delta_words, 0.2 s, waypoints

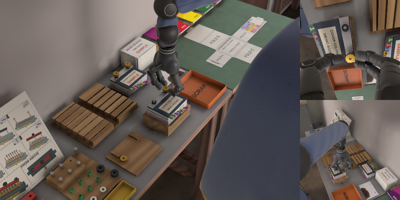R 65 1119 1287, 1 100 -1, -66 1 75, 27, tips 0 -27 159, 15 23 160, -15 23 160. Base. Camera 2028, 0 67 74, 100 0 0

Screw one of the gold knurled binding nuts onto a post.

R left 1 ccw 45 tipleft 1 open 1t500501500i500502500m500502500 B500500500
